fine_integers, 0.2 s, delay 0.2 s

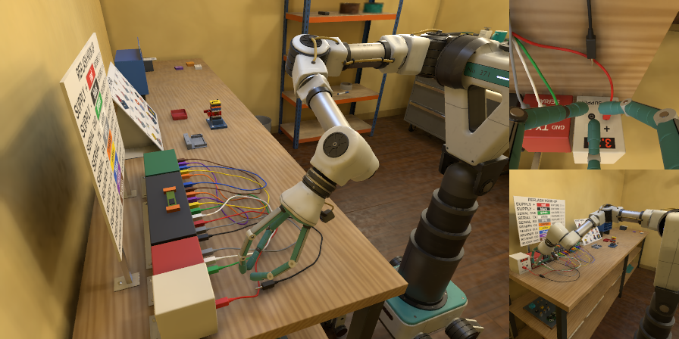R 708 115 82, 64 5 -77, 32 89 33, 14, tips 0 -15 199, 11 6 200, -11 6 199. Base. Camera 836 505 567, -28 -80 -53, -94 33 0
70754,11494,8175,5528,24013,2704,1423,0,-1463,19933,1143,619,19964,-1119,644,19944,0,0,0

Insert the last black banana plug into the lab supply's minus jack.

65854,10793,4679,4170,26041,2559,1958,0,-1648,19932,1416,783,19948,-1385,780,19950,16,2,2
